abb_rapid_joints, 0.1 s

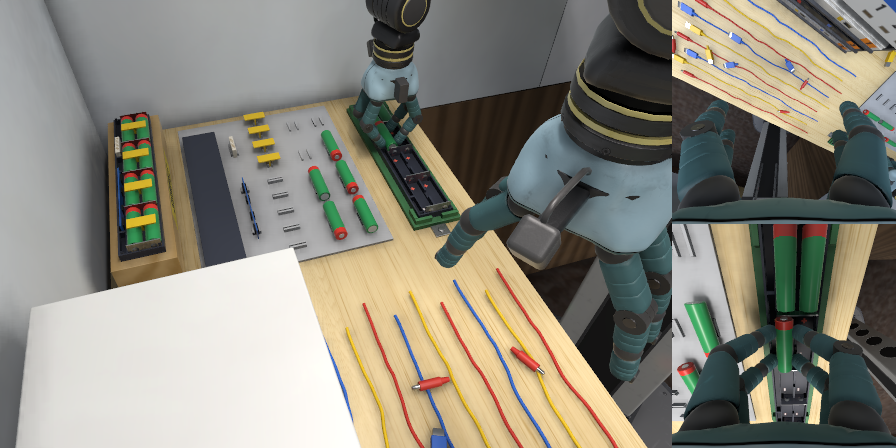R joints -60 31 27 111 44 -62 -161, 137 -462 34, 0 0 -100, -86 50 0, 13, tips 19 -14 130, 19 15 130, -19 15 130, -19 -14 130. L joints 79 -2 -87 71 -101 89 -18, 457 -84 268, 0 0 -100, 0 -100 0, 112, tips 19 66 131, 19 -66 131, -19 -66 131, -19 66 131. Torso joints 862. Base. Camera 716 -43 561, -51 -46 -73, -68 73 0
T_ROB_R: MoveAbsJ [-60.0,31.1,26.6,110.6,44.1,-62.0,-161.2], vmax, fine, tool0;
T_ROB_R: g_MoveTo 13.4;
T_ROB_R: Set_thumb [18.6,-14.4,130.3];
T_ROB_R: Set_index [18.6,15.2,130.2];
T_ROB_R: Set_middle [-18.6,15.4,130.2];
T_ROB_R: Set_ring [-18.6,-14.0,130.2];
T_ROB_L: MoveAbsJ [79.0,-1.9,-87.5,70.7,-101.3,89.1,-17.5], vmax, fine, tool0;
T_ROB_L: g_MoveTo 111.7;
T_ROB_L: Set_thumb [18.6,66.1,131.0];
T_ROB_L: Set_index [18.6,-66.1,131.0];
T_ROB_L: Set_middle [-18.6,-66.1,131.0];
T_ROB_L: Set_ring [-18.6,66.2,131.0];
Set_torso [861.8];
Set_base [0.0,0.0,0.0];

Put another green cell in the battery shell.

T_ROB_R: MoveAbsJ [-60.1,31.1,26.7,110.7,44.2,-62.0,-161.2], vmax, fine, tool0;
T_ROB_R: g_MoveTo 0.5;
T_ROB_R: Set_index [18.6,14.2,129.6];
T_ROB_R: Set_middle [-18.6,14.4,129.7];
T_ROB_R: Set_ring [-18.6,-13.0,129.7];
